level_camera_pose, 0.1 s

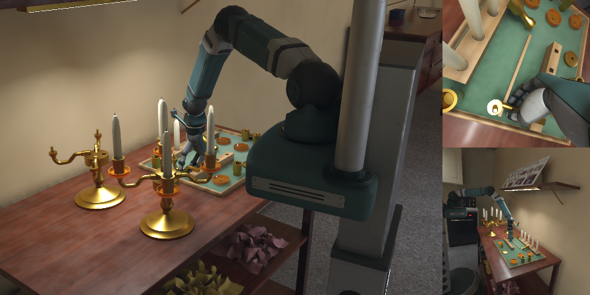R -114 715 1458, -50 80 -34, 66 60 45, 13, tips 15 33 124, 24 61 126, 6 61 125. Base. Camera 1503, 1 40 92, 100 -2 0
R472679614450580466566560545013t500500500i500500500m500500500 B500500500

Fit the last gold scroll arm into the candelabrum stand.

R471679614451580466566560545006t500505500i500494499m500495500
